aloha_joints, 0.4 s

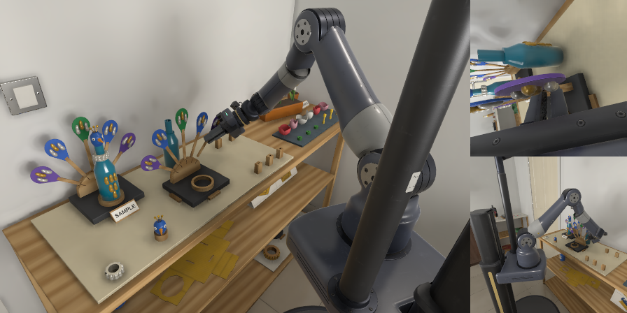R joints -8 56 78 74 54 -60, 593 253 128, 15 81 -57, 34 -58 -74, 9. Torso joints 532. Base. Camera -302 481 625, 80 -29 -52, -33 -94 2
[-0.143, 0.985, 1.367, 1.300, 0.946, -1.043, 0.08, 0.532, 0.000, 0.000, 0.000]

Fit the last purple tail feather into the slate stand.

[-0.157, 0.998, 1.372, 1.323, 0.938, -1.063, 0.00, 0.532, 0.000, 0.000, 0.000]
